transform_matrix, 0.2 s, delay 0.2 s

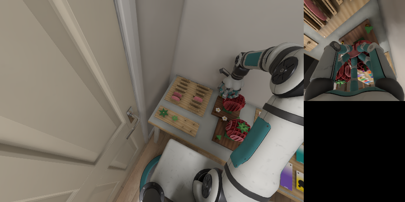R 614 19 152, -4 -15 -99, 2 -99 15, 24, tips 0 -22 145, 22 -5 147, 11 15 146, -12 15 146, -22 -5 147. Base. Camera 2 219 831, 44 24 -87, 48 -88 0
matrix: 0.999 0.019 -0.042 0.614 0.013 -0.989 -0.148 0.019 -0.044 0.148 -0.988 0.152; gripper: 0.024; thumb: 0.000 -0.022 0.145; index: 0.022 -0.005 0.147; middle: 0.011 0.015 0.146; ring: -0.012 0.015 0.146; little: -0.022 -0.005 0.147
base: 0.000 0.000 0.000

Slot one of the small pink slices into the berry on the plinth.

matrix: 0.991 0.130 -0.028 0.612 0.125 -0.984 -0.125 0.024 -0.043 0.121 -0.992 0.172; gripper: 0.022; thumb: 0.000 -0.020 0.146; index: 0.019 -0.005 0.147; little: -0.019 -0.004 0.147
